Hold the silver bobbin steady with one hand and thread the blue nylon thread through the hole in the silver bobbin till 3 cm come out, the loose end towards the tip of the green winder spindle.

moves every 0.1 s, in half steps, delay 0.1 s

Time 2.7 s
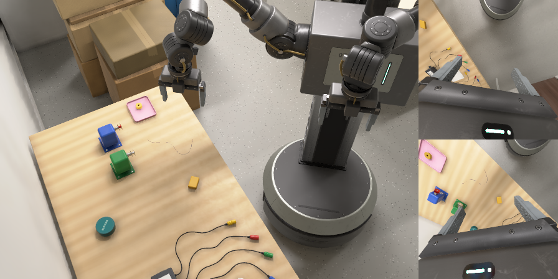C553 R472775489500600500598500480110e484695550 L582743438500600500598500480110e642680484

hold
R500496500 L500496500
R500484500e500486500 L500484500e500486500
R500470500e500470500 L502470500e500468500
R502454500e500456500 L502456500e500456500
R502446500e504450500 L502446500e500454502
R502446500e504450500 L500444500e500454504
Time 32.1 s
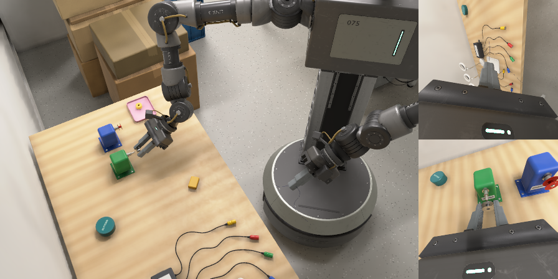C553 R427832481426556462455500589024e458740547 L550791420426560471565575489000e646703432

hold
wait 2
R504494500 L502498500
R510488499500498500500 L504496499
R523480495500492500500 L509494495498500498500
R538474485500486500500 L511492493496498498500
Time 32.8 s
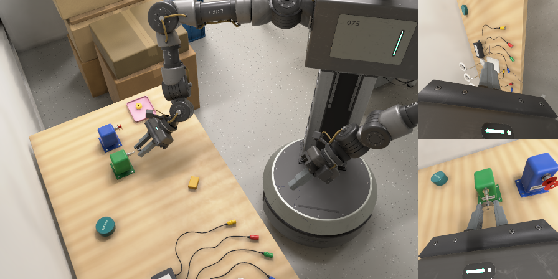C553 R428831481426556462454500589024e458739548 L550790419426560471565575489000e646702432

R560468471502476500500 L515488492494498497500
R580464459504466500500 L518484488494498497500
R599462446504454499500 L522482487494498497500
R613464435504448499500 L524482487492498497500
R619464430504444499500 L524482487492496497500
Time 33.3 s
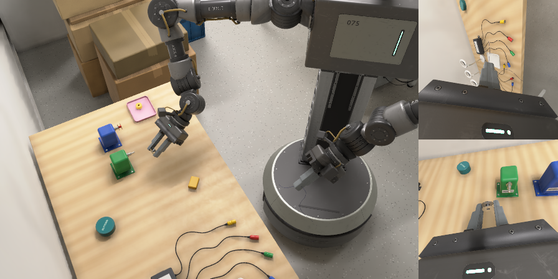C553 R444823473438558447434498575024e459737552 L554787417428560467567573487000e648698432

R622464428504442500500 L522480485492496497500
R623464431504442499500 L522480485492498497500
R623466431504442499500 L522482485492498497500
R623466433504442499500 L522482487492498497500
R625466433506442499500e495494455 L522482487492496497500
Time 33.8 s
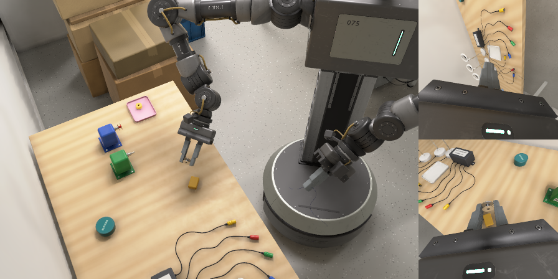C553 R475814455470560426406496535024e458737550 L559782413430560461569570483000e651693433

R625466437506444499500e497492441 L522480485492496497500
R625464437506444499500e501492428 L522482487495498495500
R624466439506442499500e504492420 L524482485495498495500
R622464439506442499500e507484408 L524480485492498497500
R624464441506442499500e515478397 L522482487492496497500
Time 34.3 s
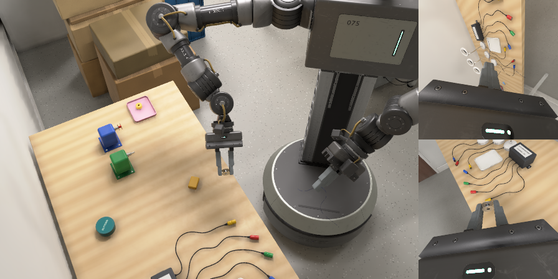C553 R507805439509564423401495485024e458736534 L565777410433559456572567481000e654687435

R622464443506444499500 L518484488494498497500
R622464443506444499500 L515486492496498498500
R618466444506446499500 L513490494496498498500e503486508
R609468449504452499500 L509492493e499488508
R598470454504458499500 L506496497498500500500
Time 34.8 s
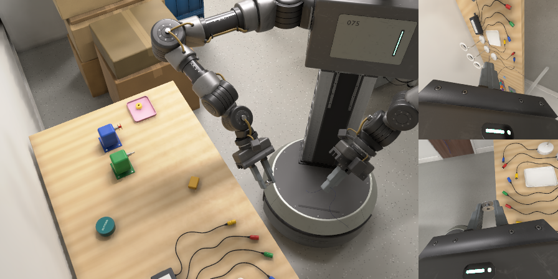C553 R538797424544567441421498439024e464730507 L570774407435559451574564479000e656683436

R582474460502468500500
R563480465502478500500
R544488473e530484455 L500498500
R528494483500496500500e522492470
R517496490e512498483
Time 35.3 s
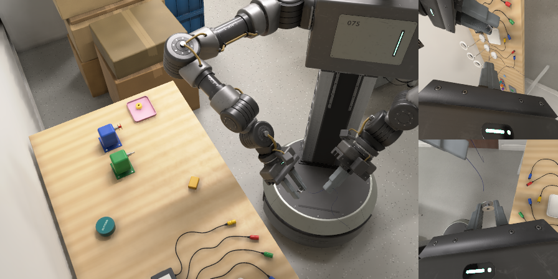C553 R558791414558568456439500421024e475726488 L571773406435558451574564479000e656682437

R509496495e505500493
R504496497e502496496
hold
hold
R500500500
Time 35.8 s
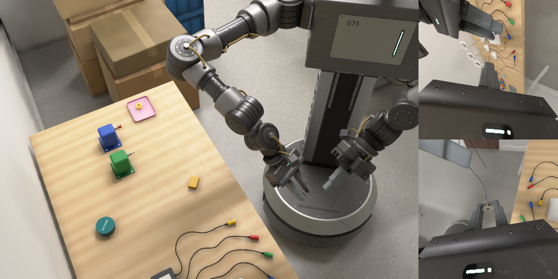C553 R560790412558568456439500421024e477725485 L570773406435558451574564479000e657682437

hold
hold
hold
hold
hold
L500504502
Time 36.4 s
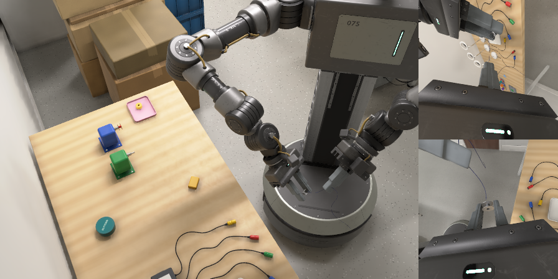C553 R560790412558568456439500421024e477725485 L570773406435558451574564479000e657682437

L500506502
L498510502
L498512504
L498512504
L498508502
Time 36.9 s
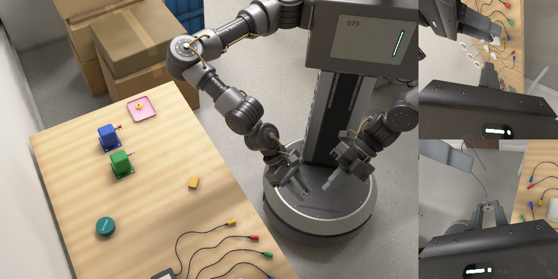C553 R560790412558568456439500421024e477725485 L570775407435558451574564479000e656684436

hold
hold
hold
hold
hold
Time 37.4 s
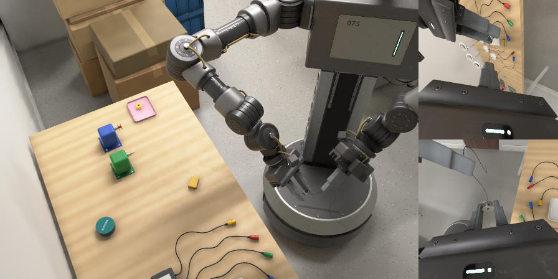C553 R560790412558568456439500421024e477725485 L570776407435558451574564479000e655685436

hold
hold
hold
hold
hold
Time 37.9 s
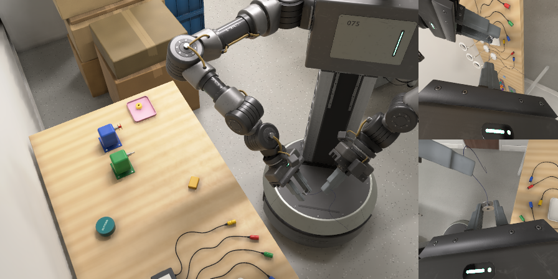C553 R560790412558568456439500421024e477725485 L570776407435558451574564479000e655684436

hold
hold
hold
hold
hold
hold
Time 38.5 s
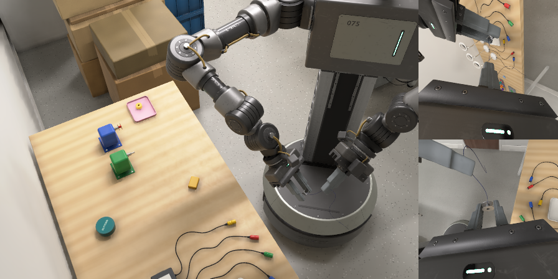C553 R560790412558568456439500421024e477725485 L570776407435558451574564479000e655684436

hold
L500500502
hold
L500500504
L498500504
L498502504
L495502505
L495502505
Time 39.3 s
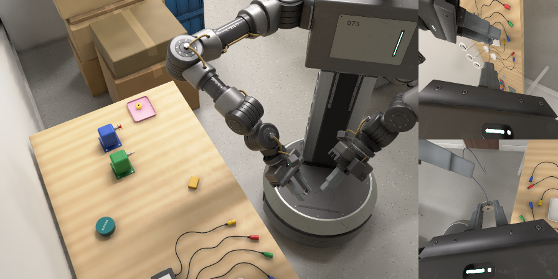C553 R560790412558568456439500421024e477725485 L569776408435558451574564479000e655685436

L493504507502502502500
L495504505504502502500
L498504504504502502500
hold
L500500500502502500500
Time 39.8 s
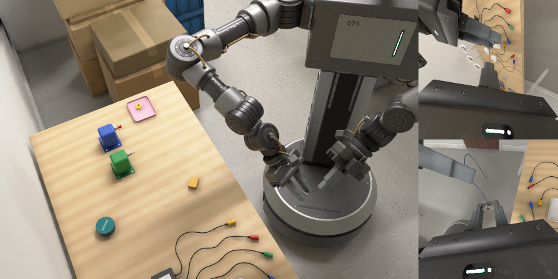C553 R560790412558568456439500421024e477725485 L568777409434558453573565479000e654686436

hold
hold
hold
hold
hold
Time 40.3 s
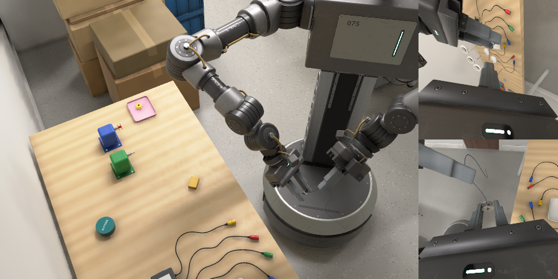C553 R560790412558568456439500421024e477725485 L568777409434559454573565479000e655686435

hold
hold
L500502500504500500500
L498504500512502503500
L498506498520502504500
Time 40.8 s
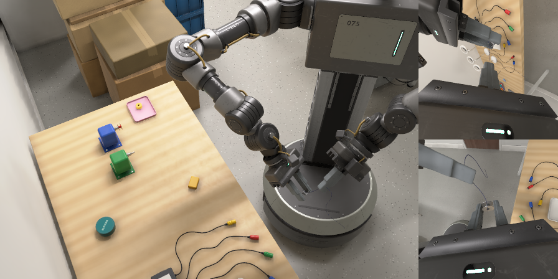C553 R560790412558568456439500421024e477725485 L568777409434559454573565479000e655686435

L499508496526502505500
L499508496530502506500
L496508498530502506500
L496506498530500506500
L498508498530500506500
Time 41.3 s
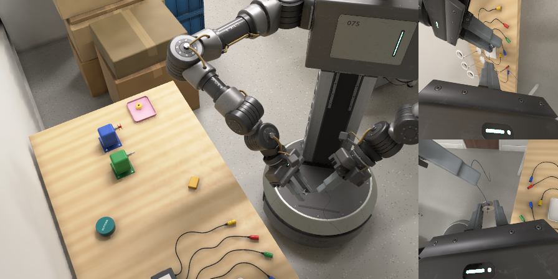C553 R560790412558568456439500421024e477725485 L567779408430564469569572493000e662690431

L498508498530500504500
L498508500530498504500e511518489
L496508500530498504500e507518491
L496508501530496504500
L496510503530496504500
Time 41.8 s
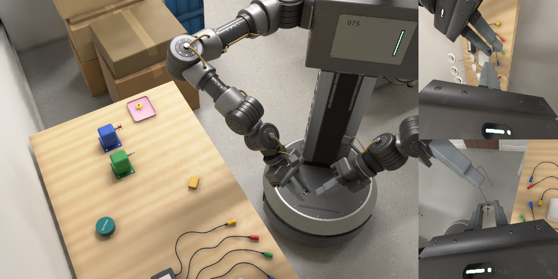C553 R560790412558568456439500421024e477725485 L566781408428568486566574514000e666696428

L496508501528496501500
L496508501530496502500
L494506503530496502500
L493508505530498502500
L494506503530498502500
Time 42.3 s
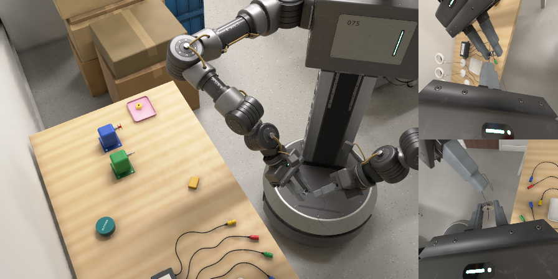C553 R560790412558568455439500421024e477725485 L565783408427568501564568535000e667703426

L494506503530498500500
L494506503529500497500
L493506507527500497500
L491504507523500497500
L493504505514500498500
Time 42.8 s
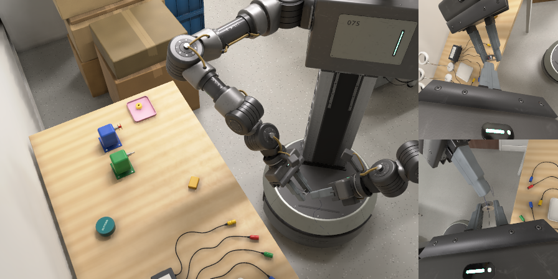C553 R560790412558568456439500421024e477725485 L563785409427567516564558551000e666710424

L496502503
L498502502
hold
hold
hold
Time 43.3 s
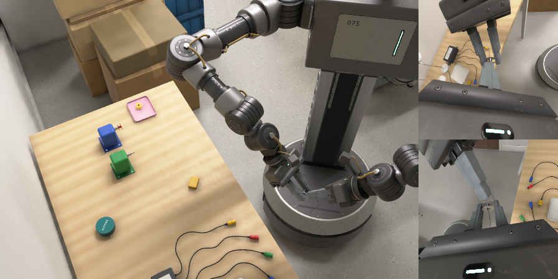C553 R560790412558568456439500421024e477725485 L562786410428566522565552556000e665712424

hold
hold
hold
hold
hold
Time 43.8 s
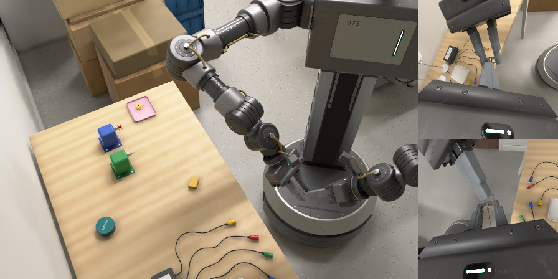C553 R560790412558568456439500421024e477725485 L562786410428566522565552555000e665712424

hold
hold
hold
hold
hold
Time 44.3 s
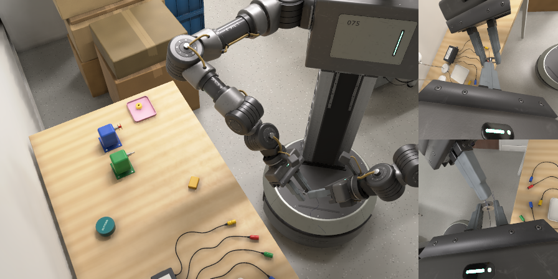C553 R560790412558568456439500421024e477725485 L562786410428566522565552555000e665712424

hold
hold
hold
hold
hold
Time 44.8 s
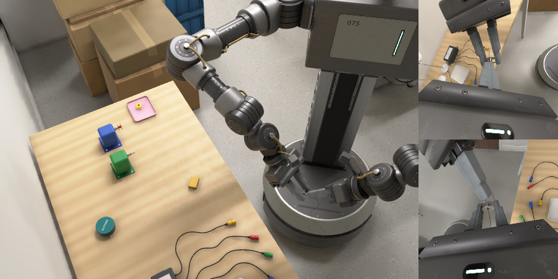C553 R560790412558568456439500421024e477725485 L562786410428566522565552555000e665712424

hold
hold
hold
hold
hold
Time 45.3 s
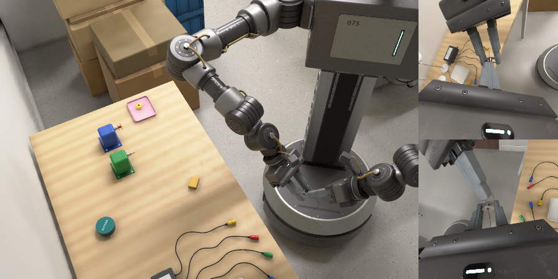C553 R560790412558568456439500421024e477725485 L562786410428566522565552555000e665712424

hold
hold
hold
L500500500500500500513
hold
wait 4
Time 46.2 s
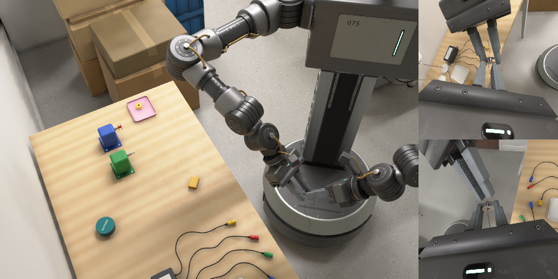C553 R560790412558568456439500421024e477725485 L562786410428566522565552556013e665712424

hold
L502496502
L503492506
L505488509
L509486511
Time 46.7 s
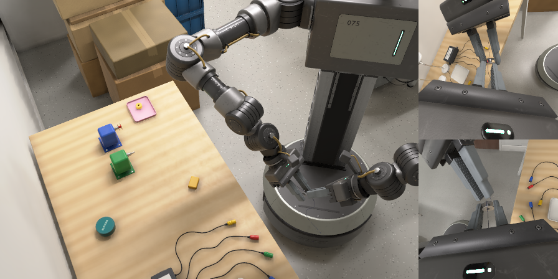C553 R560790412558568456439500421024e477725485 L562785411428566522565552556013e665712424

L518482504
L531482494
L543482481
L554484472
L552484472
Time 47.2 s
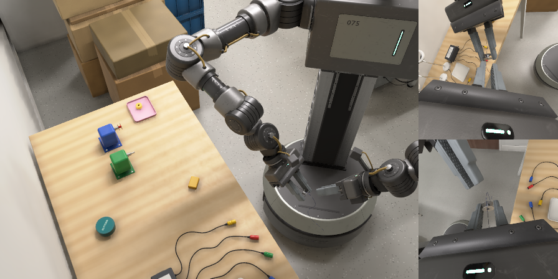C553 R560790412558568455439500421024e477725485 L569781409428566522565552556013e671708424

L543488477
L528492485
hold
hold
hold
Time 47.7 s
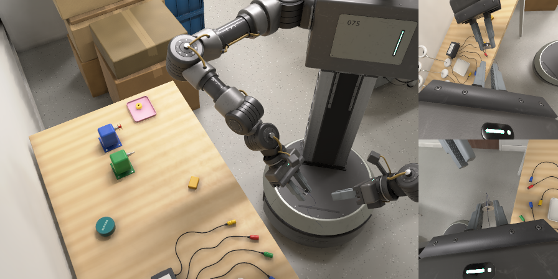C553 R560790412558568456439500421024e477725485 L577778405428566522565552555013e678706424

hold
hold
hold
hold
hold
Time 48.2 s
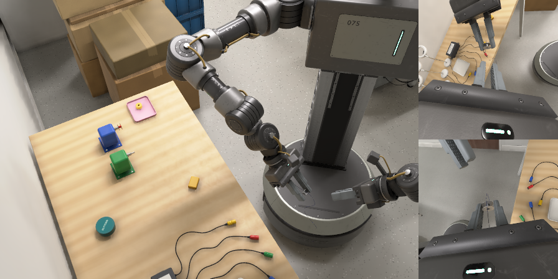C553 R560790412558568456439500421024e477725485 L577778405428566522565552555013e678706424

hold
hold
hold
hold
hold
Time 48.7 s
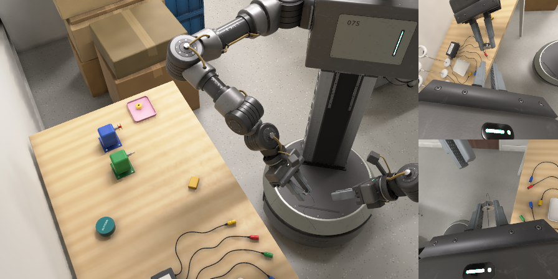C553 R560790412558568456439500421024e477725485 L577778405428566522565552555013e678706424

hold
hold
hold
hold
hold
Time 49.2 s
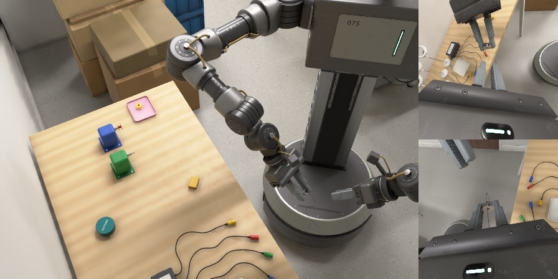C553 R560790412558568456439500421024e477725485 L577778405428566522565552555013e678706424

hold
hold
hold
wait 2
R494500503500502500500
R487502506500506500500
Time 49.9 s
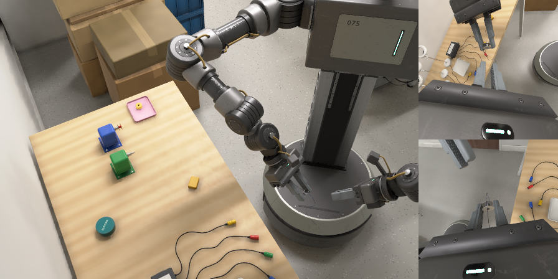C553 R560790412558568456439500421024e477725485 L577778405428566522565552555013e678706424

R474504511498512500500
R464504518498516500500
R449506524498522500500
R436508528498528500500
R421512535498534500500
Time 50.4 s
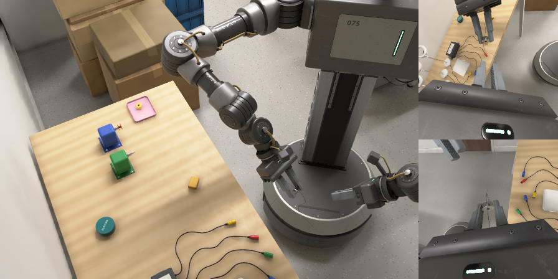C553 R552791415552568448430499428024e472726492 L577778405428566522565552556013e678706424

R410514541496538501500
R404514545496540501500e461508586
R402514546496542501500
R400514546496544500500
R400516546496544500500
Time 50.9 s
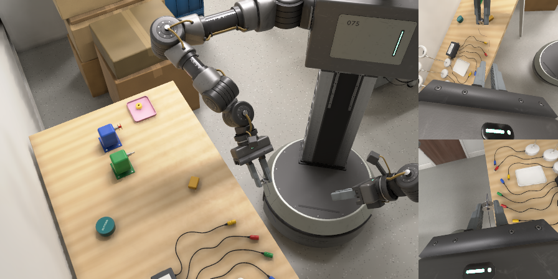C553 R530795425532566432411497455024e462729513 L577778405428566522565552556013e678706424

R398516546496544500500
R397514548496544501500
R399514548496542501500
R399514550496544501500
R399514550498544502500
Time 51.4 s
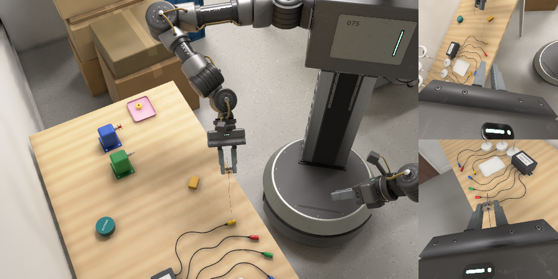C553 R504798438504563423400496492024e458733536 L577778405428566522565552555013e678706424

R399514550498544502500
R399514552496544501500
R399514552496542501500
R401514552496542500500
R401516552496542500500
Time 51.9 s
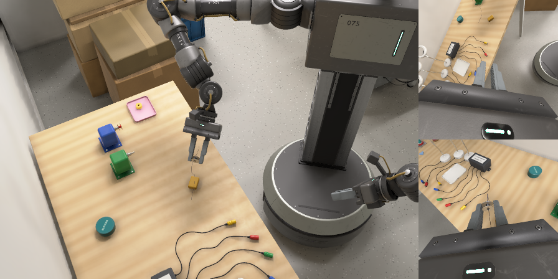C553 R478802451473561425405496530024e458733552 L577778405428566522565552555013e678706424

R407518551496542501500
R411522549496540501500
R422524543496536501500
R428528542498534502500
R437534537498532502500
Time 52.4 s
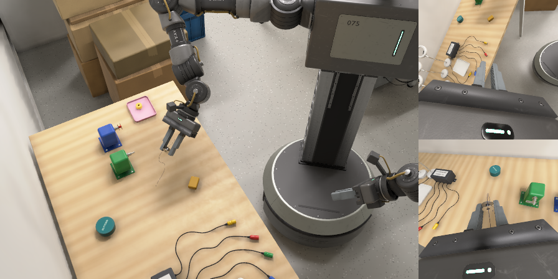C553 R456806462451558435419497559024e459733559 L577778405428566522565552555013e678706424

R445538534498528500500
R456542529498524500500
R463546526498522500500
R465548526498522502500
R465546524498520502500
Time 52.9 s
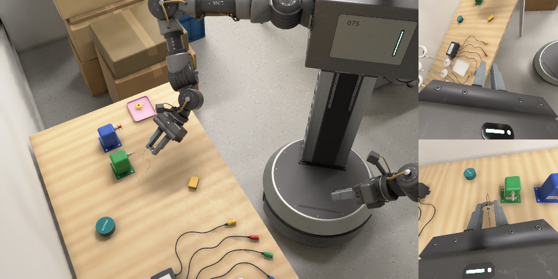C553 R442816471436557449436499577024e459735555 L577778405428566522565552555013e678706424

R467542524498518500500
R469538522500516500500
R471534523500514500500
R475528519500510500500
R478522517500508500500
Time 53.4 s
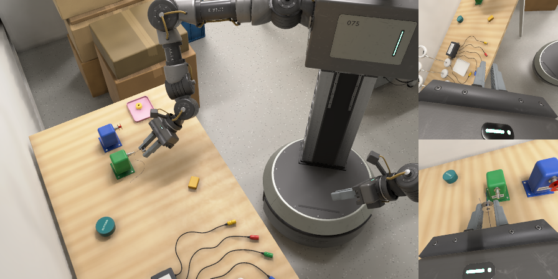C553 R432828477428556459451500587024e458739549 L577778405428566522565552555013e678706424

R482516514
R487510508500502500500
R489506507
R494504503
R498502504
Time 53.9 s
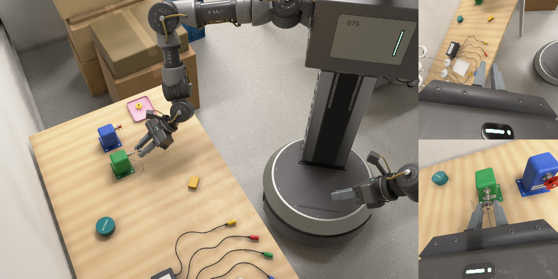C553 R427832480426556462454500589024e458740548 L577778405428566522565552555013e678706424

hold
hold
hold
R494500497e499496494
R491500495e499496492
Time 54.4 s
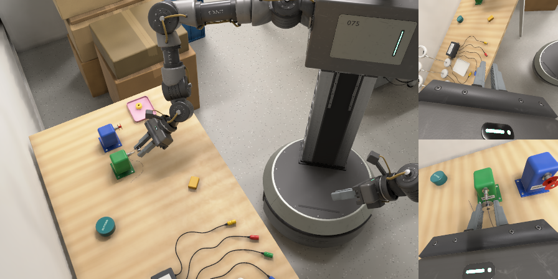C553 R427832481426556462454500589024e458740548 L577778405428566522565552555013e678706424

R487498492
R487500494
R487498492
R487500492
R483500492
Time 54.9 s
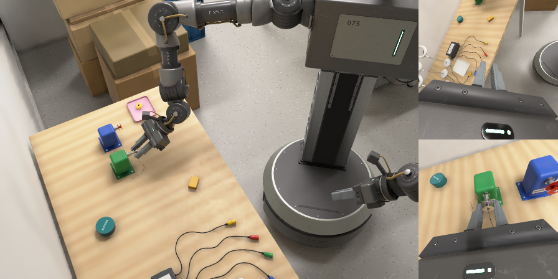C553 R424832479426556462454500589024e458740547 L577778405428566522565552555013e678706424

R483500492
R485500492
hold
R496500498
R498500500
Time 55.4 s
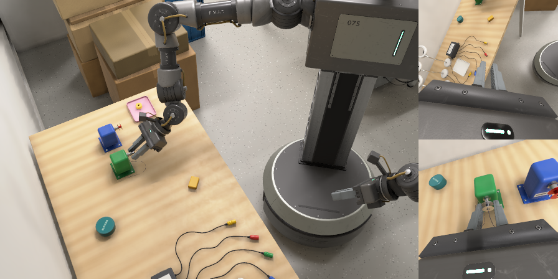C553 R422832478426556462454500589024e458740546 L577778405428566522565552555013e678706424

R500500500
hold
hold
R500500500500500500526
hold
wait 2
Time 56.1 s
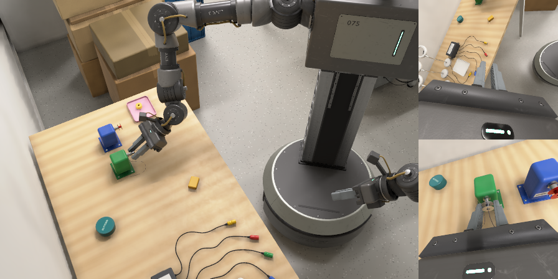C553 R422832478426556462454500589025e458740546 L577778405428566522565552555013e678706424

hold
hold
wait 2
R500496500
R502490500500500500503
R506480503500500500507
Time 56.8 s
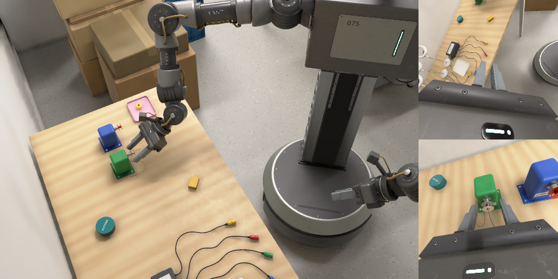C553 R422832478426556462454500589050e458740546 L577778405428566522565552555013e678706424

R509470505
R515458508500500500503
R523450513
R532444516
R540442519
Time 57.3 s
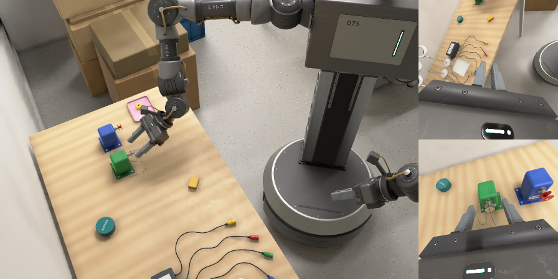C553 R425824480426556462454500589060e459736553 L577778405428566522565552555013e678706424

R538446519
R529460514
R515478508
R506492503
hold
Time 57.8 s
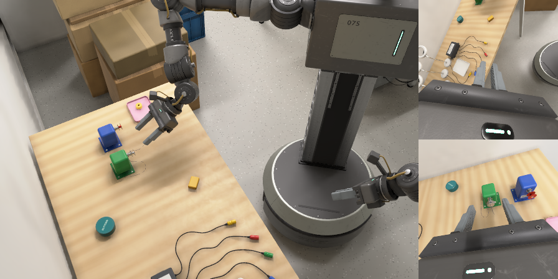C553 R433812484426556462454500589060e460732563 L577778405428566522565552555013e678706424

hold
hold
hold
hold
hold
